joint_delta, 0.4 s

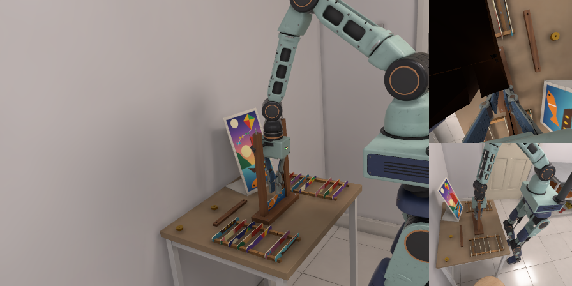R joints 8 47 11 118 -31 15 -61, 454 12 90, 4 0 -100, 100 1 4, 14. Torso joints 419. Base. Camera -227 1105 703, 61 -72 -32, -78 -61 -12

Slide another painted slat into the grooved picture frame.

R554400497639483460477500 B500500500
